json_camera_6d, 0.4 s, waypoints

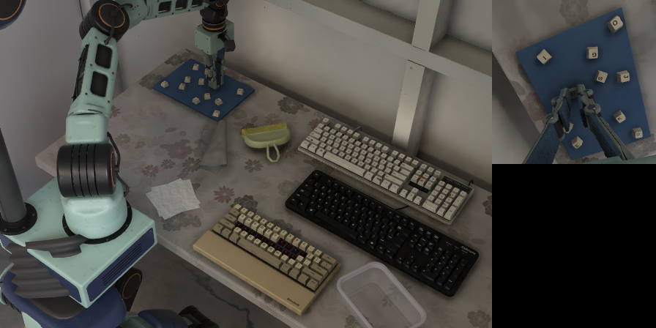R -85 -239 2062, -1 71 71, -68 51 -52, 12. Base. Camera 1332, 0 -70 -71
{"arm": {"position": [-0.085, -0.239, 2.062], "rotation": [0.732, 0.484, -0.480, -0.682, 0.513, -0.522], "gripper": 0.012}, "base": [0.000, 0.000, 0.000]}

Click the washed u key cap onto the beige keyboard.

{"arm": {"position": [-0.084, -0.246, 2.046], "rotation": [0.743, 0.475, -0.471, -0.669, 0.522, -0.530], "gripper": 0.000}, "base": [0.000, 0.000, 0.000]}
